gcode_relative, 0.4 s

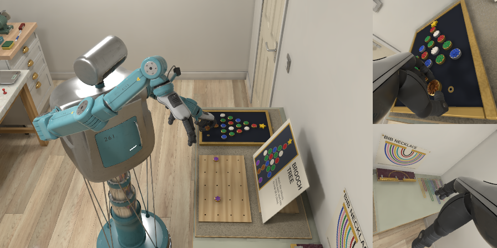R 505 56 621, 0 0 -100, 100 0 0, 96, tips 15 -12 123, 21 106 124, 4 106 125. L 74 540 54, 0 -1 -100, -17 -99 1, 14, tips 17 -26 107, 17 -66 108, 7 -44 67. Base. Camera 1201 -436 1386, -61 45 -65, 61 79 -3

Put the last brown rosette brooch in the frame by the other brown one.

T2 G91 G1 X-34.3 Y32.6 Z-3.1 A0.2 B-0.1 C15.9 S11.6
